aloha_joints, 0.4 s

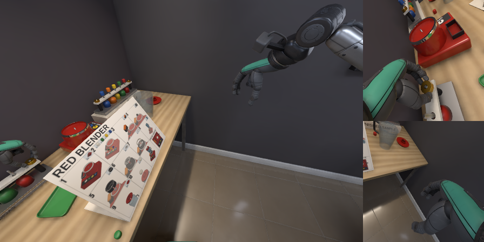R joints 86 61 -58 110 77 -84 31, 497 -218 367, -1 1 -100, 97 26 -1, 63, tips 15 7 125, 24 85 125, 6 85 125, -10 40 66, -22 39 59. L joints -10 67 24 68 89 -60 -41, 407 654 112, 1 0 -100, -100 10 -1, 25, tips 16 -26 124, 24 -67 126, 6 -66 125, -10 -43 56, -22 -42 51. Torso joints 320. Base. Head 0 36. Camera 111 0 568, 78 0 -63, 0 -100 0
[-0.168, 1.169, 0.416, 1.187, 1.557, -1.053, -0.720, 0.26, 0.016, -0.026, 0.124, 0.024, -0.067, 0.126, 0.006, -0.066, 0.125, -0.010, -0.043, 0.056, -0.022, -0.042, 0.051, 1.498, 1.071, -1.004, 1.927, 1.340, -1.470, 0.547, 0.65, 0.015, 0.007, 0.125, 0.024, 0.085, 0.125, 0.006, 0.085, 0.125, -0.010, 0.040, 0.066, -0.022, 0.039, 0.059, 0.320, 0.000, 0.000, 0.000, 0.000, 0.629]

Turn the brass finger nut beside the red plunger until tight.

[-0.381, 1.159, 0.546, 1.387, 1.288, -0.926, -0.149, 0.38, 0.016, -0.021, 0.124, 0.024, -0.073, 0.126, 0.006, -0.072, 0.125, -0.010, -0.042, 0.059, -0.022, -0.041, 0.053, 1.498, 1.071, -1.004, 1.926, 1.341, -1.471, 0.547, 0.65, 0.015, 0.007, 0.125, 0.024, 0.085, 0.125, 0.006, 0.085, 0.125, -0.010, 0.040, 0.066, -0.021, 0.039, 0.059, 0.320, 0.000, 0.000, 0.000, -0.003, 0.626]
